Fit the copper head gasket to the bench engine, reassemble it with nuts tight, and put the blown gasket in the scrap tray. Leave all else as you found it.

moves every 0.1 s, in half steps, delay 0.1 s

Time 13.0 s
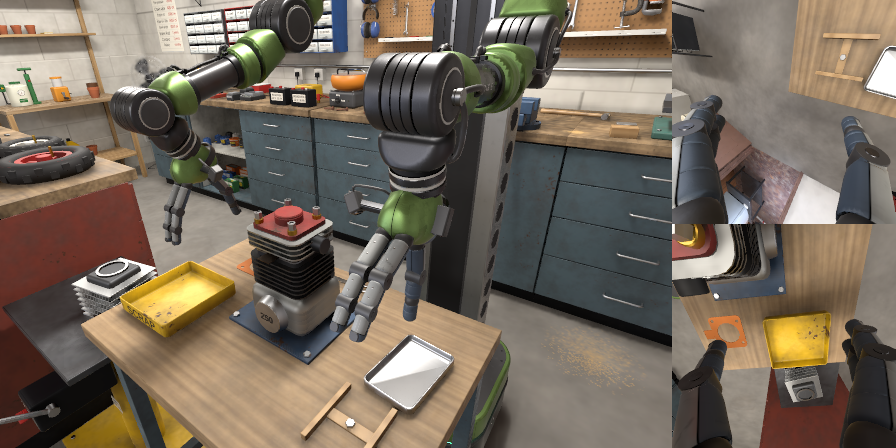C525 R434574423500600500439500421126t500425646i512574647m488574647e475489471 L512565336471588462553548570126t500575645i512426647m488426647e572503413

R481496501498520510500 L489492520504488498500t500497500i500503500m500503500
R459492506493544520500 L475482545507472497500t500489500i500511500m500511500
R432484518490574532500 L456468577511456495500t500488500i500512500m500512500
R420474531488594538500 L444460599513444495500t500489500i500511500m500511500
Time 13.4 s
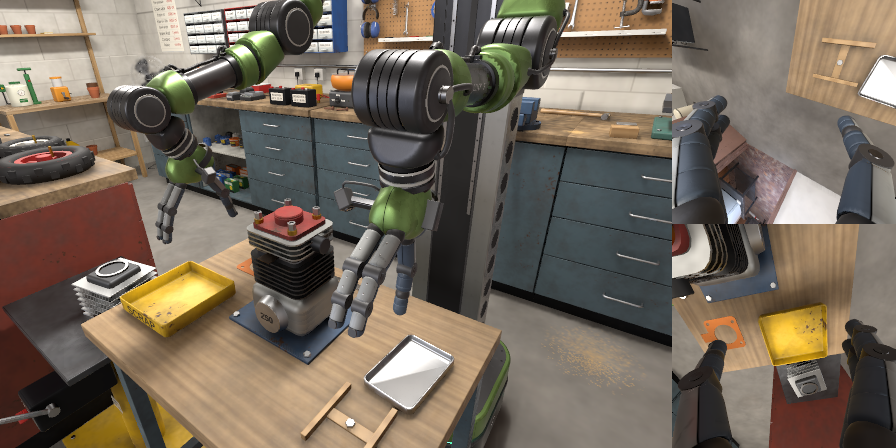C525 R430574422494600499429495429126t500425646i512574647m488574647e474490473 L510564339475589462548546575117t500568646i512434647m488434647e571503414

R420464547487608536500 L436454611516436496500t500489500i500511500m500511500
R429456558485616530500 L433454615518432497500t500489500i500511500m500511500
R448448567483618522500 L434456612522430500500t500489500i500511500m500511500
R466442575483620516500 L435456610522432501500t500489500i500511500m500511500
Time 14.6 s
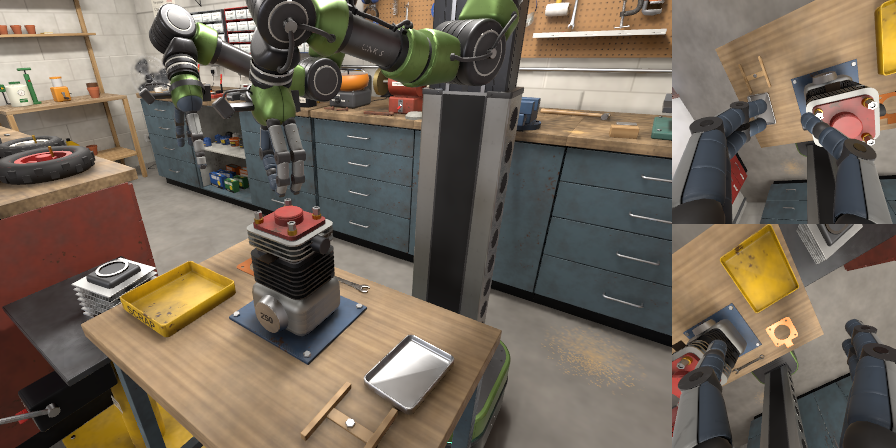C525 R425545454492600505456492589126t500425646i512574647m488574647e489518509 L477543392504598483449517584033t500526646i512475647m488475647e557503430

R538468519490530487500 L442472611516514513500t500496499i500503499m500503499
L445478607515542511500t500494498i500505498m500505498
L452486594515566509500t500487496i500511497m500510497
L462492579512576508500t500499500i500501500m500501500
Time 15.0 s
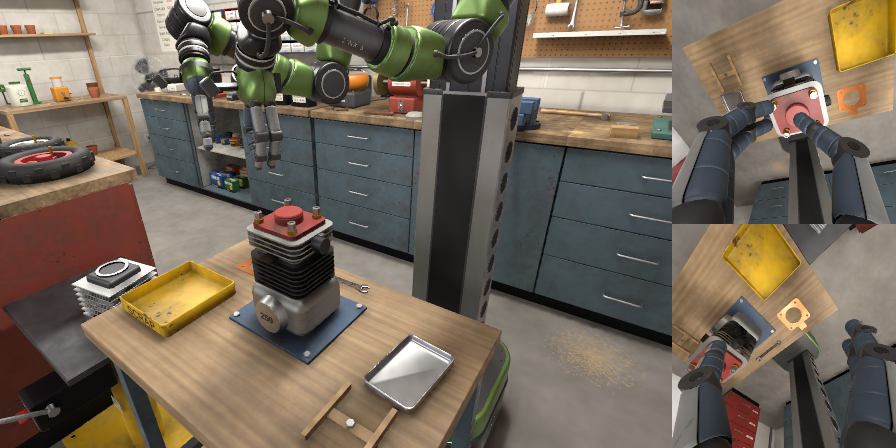C525 R431540458500600500472500596126t500425646i512574647m488574647e494521514 L467539409497600491456507589018t500518644i512482646m488482646e553503435

L471496560511572506500t500496499i500504500m500504500
L482496544508558503500t500507503i500496502m500496502
L492498527505538502500t500505502
Lm500497501
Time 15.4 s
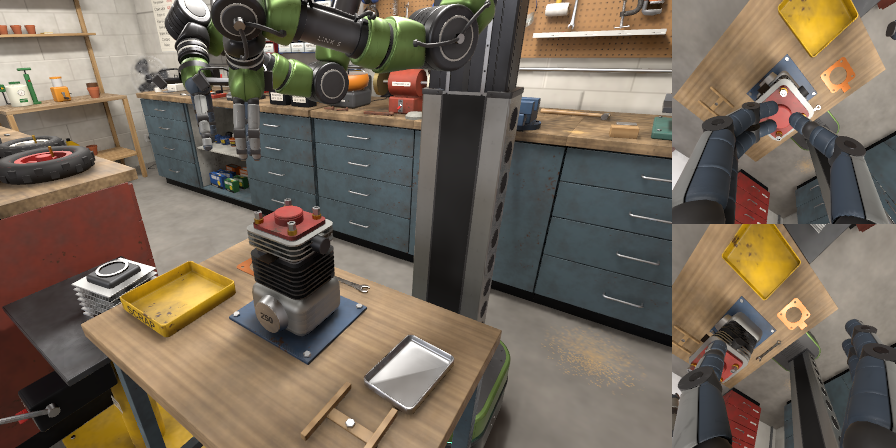C525 R430540458500600500472500596126t500425646i512574647m488574647e494521514 L462539419492600499492501600014t500516644i512484646m488484646e547497436

hold
hold
hold
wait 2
R505496502 L506496500
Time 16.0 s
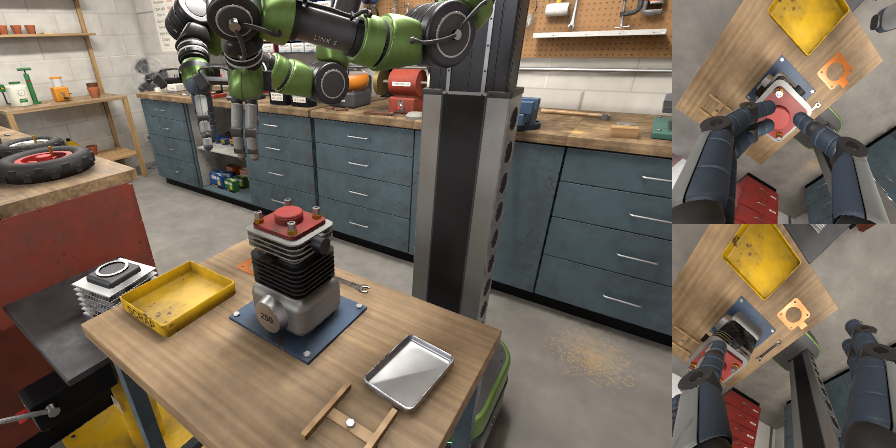C525 R431540458500600500472500596126t500425646i512574647m488574647e494521514 L461539420492600500498500600019t500519645i512482647m488482646e546496436

hold
hold
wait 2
R503500501
R503508501e497508499 L503508501e497506497
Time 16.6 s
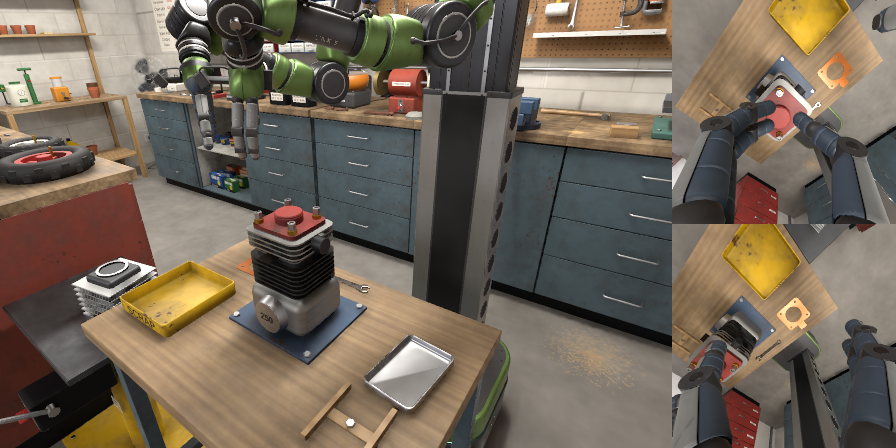C525 R431540458500600500472500596126t500425646i512574647m488574647e494521514 L462538420492600500498500600019t500519645i512482647m488482646e546496436

R503524501e497526499 L503524501e497522497
R504544500e497542499 L503544501e497540499
R504558500e499552498 L504558500e497550499
R504562498e500554500 L504562500e497552499
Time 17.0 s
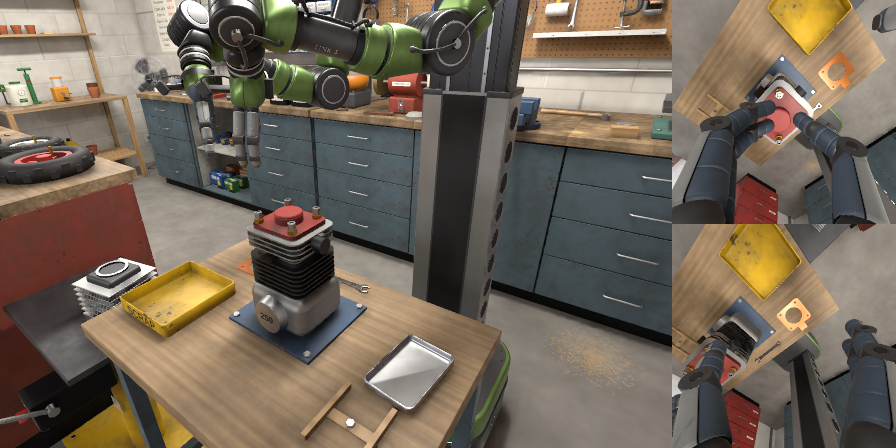C525 R431544458500600500472500596126t500425646i512574647m488574647e494524514 L462543420492600500498500600019t500519645i512482647m488482646e546499436

R503556501e499554498 L504556500e497550499
R503542501e494550496 L504542500e497548497
hold
hold
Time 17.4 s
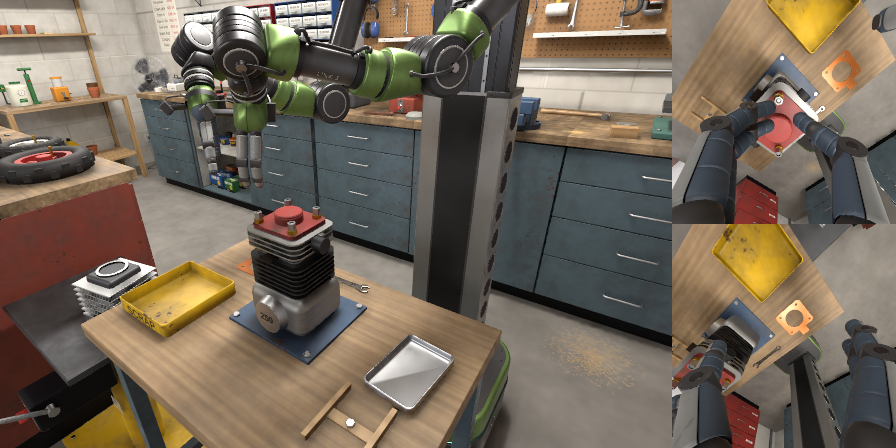C525 R431554458500600500472500596126t500425646i512574647m488574647e494533514 L462552420492600500498500600019t500519645i512482647m488482646e546508436

hold
R504498500
L503500501
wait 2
L504514498
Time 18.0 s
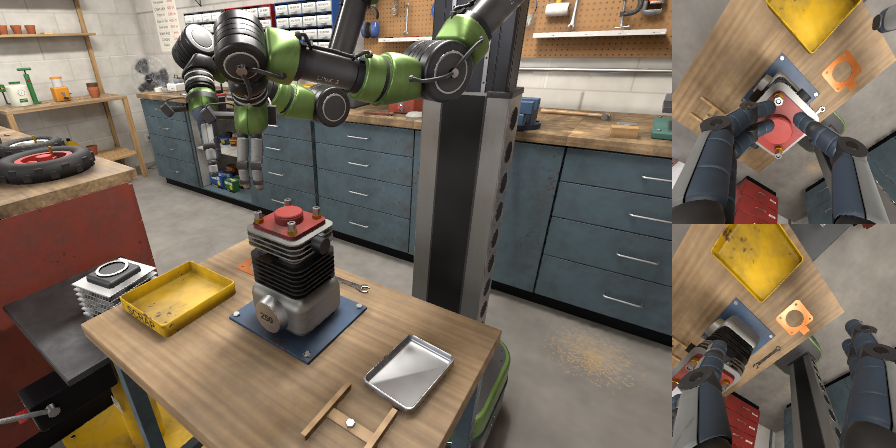C525 R431554458500600500472500596126t500425646i512574647m488574647e494535514 L462553420492600500498500600019t500519645i512482647m488482646e546510436

L504534498500498504500
L505554496500498506500
L503564497499498507500
L503558497
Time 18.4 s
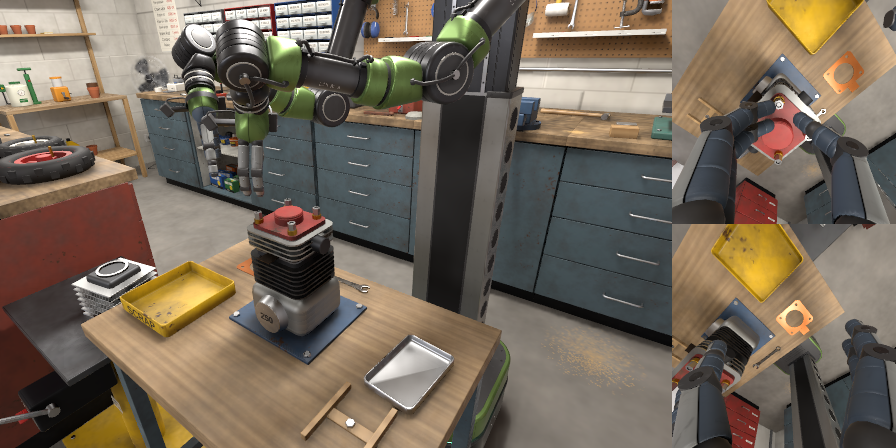C525 R431554458500600500472500596126t500425646i512574647m488574647e494535514 L461557420490600500497500600019t500519645i512482647m488482646e547511436

L504546498500500504500
L504532500
L504526500
L503518501
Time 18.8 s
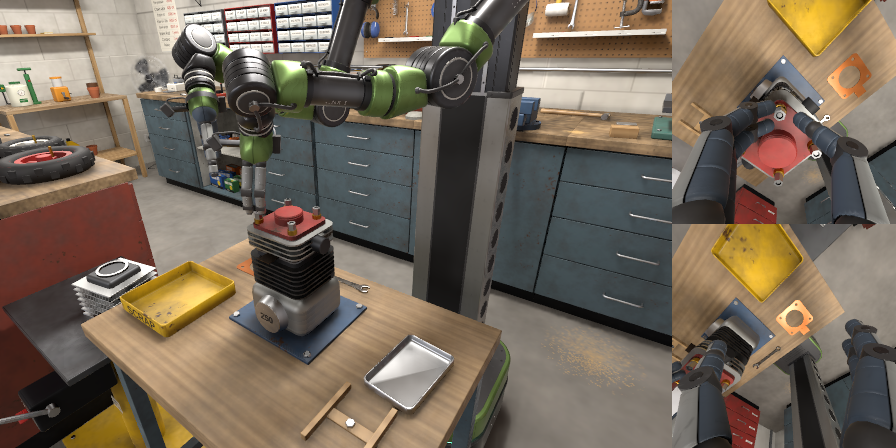C525 R431554458500600500472500596126t500425646i512574647m488574647e494535514 L461566419488599500497500600019t500519645i512482647m488482646e548513437

L503510501
hold
L504500500
hold
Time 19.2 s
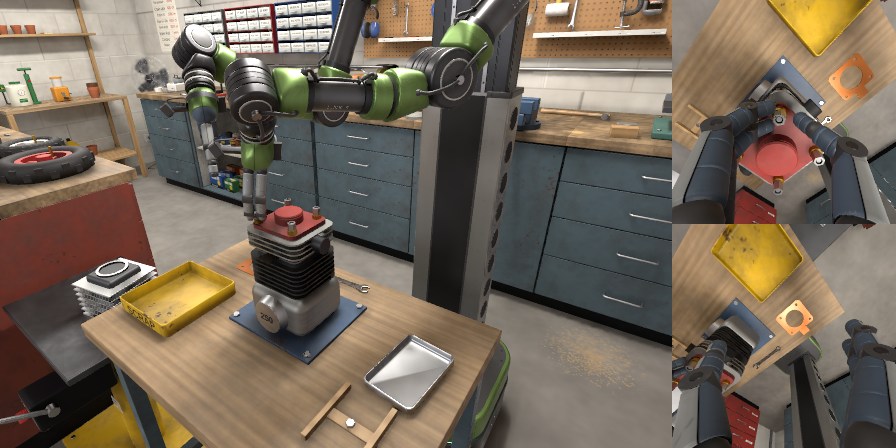C525 R431554458500600500472500596126t500425646i512574647m488574647e494535514 L461568420487599500497500600019t500519645i512482647m488482646e549513437

hold
L506500498500546504500t500495500i500505500m500505500
L507500497500586506500
L507498497500584506500t500495500i500505500m500505500
L506496500502552504500t500495500i500505500m500505500
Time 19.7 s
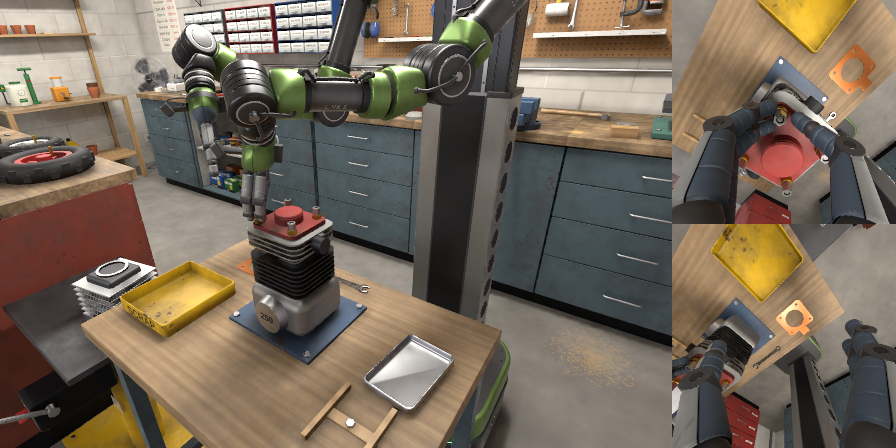C525 R431554458500600500472500596126t500425646i512574647m488574647e494535514 L462569419486599502515500599013t500516645i512485647m488485647e546510436

Lt500495500i500505500m500505500
L503496503500494500500t500495500i500505500m500499500
L502498504498454496500t500499500i500501500m500502500
L500498506500414494500t500495498i500504498m500506498
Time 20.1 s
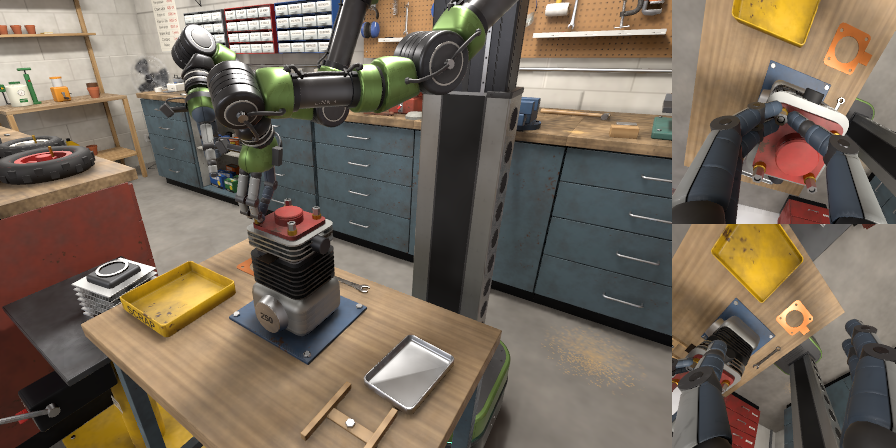C525 R431554458500600500472500596126t500425646i512574647m488574647e494535514 L462568419485599506536500593005t500511646i512490647m488488647e543507434

L498498505501384491500t500492496i500507497m500510497
L498496505502372490500t500491496i500506497m500509496
L497496503503368492500t500492496
L496496502506366493500m500510496
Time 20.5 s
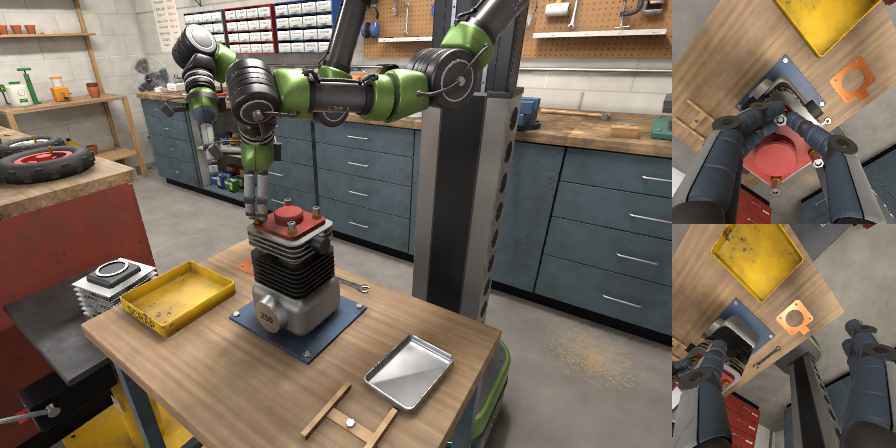C525 R431554458500600500472500596126t500425646i512574647m488574647e494535514 L461568419489599498483501599002t500510645i512492646m488488647e550515438

L498496501507366495500t500492496m500511495
L499496498507366495500t500493497i500504499m500510496
L501496497509366496500
L501496497508372499500t500491496i500505498m500510496
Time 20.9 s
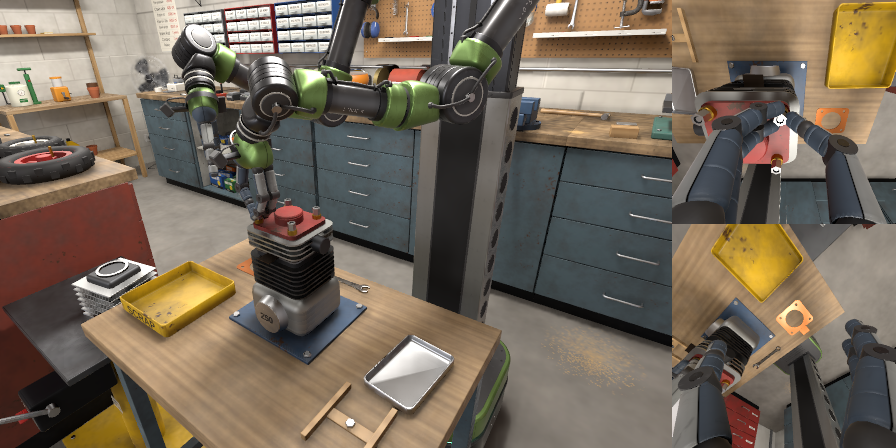C525 R431554458500600500472500596126t500425646i512574647m488574647e494535514 L461568419497600495420501560002t500509645i512492646m488489647e557522443

L502496499507408501500t500490495i500506497m500511495
L503496501503448501500t500489495
Lm500511495
Lm500512495
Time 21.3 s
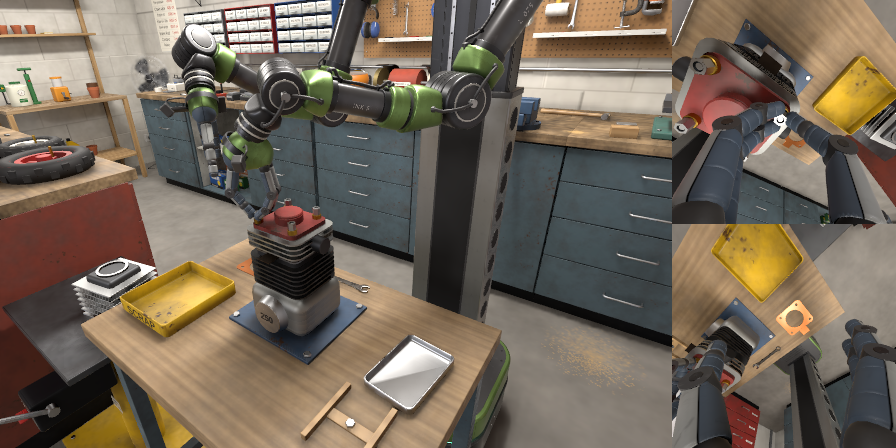C525 R431554458500600500472500596126t500425646i512574647m488574647e494535514 L460568418500600499400500507001t500509645i512493646m488489647e559525446

hold
hold
L503496501500504500500t500494498i500503499m500506498
L503498501500508500500t500501500i500501500m500501500
